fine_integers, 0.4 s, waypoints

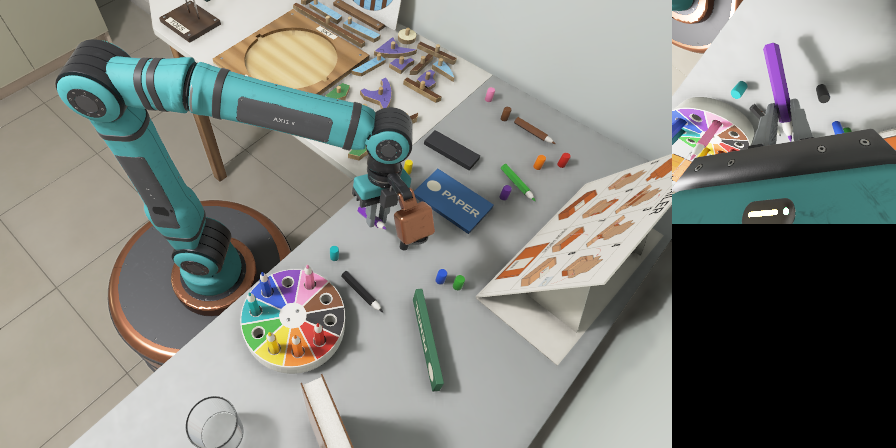R 539 81 103, 2 -19 -98, 69 71 -13, 19. Base. Camera 704 -513 1027, -22 50 -84, 92 39 -1
53892,8076,10316,11347,28223,-2639,1905,0,0,0

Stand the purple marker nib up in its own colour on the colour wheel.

45397,-226,14490,11968,22998,-5578,1313,2,-6,1
